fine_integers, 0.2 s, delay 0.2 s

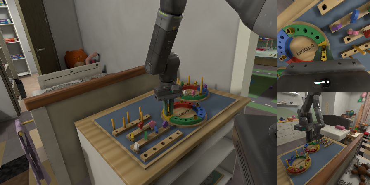R 388 340 52, 0 0 -100, -53 85 0, 14. Base. Camera -276 232 439, 87 32 -39, 31 -95 -9
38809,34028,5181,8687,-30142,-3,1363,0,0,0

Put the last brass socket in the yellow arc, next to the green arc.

38833,33984,5194,8699,-30152,14,2855,7,0,-2
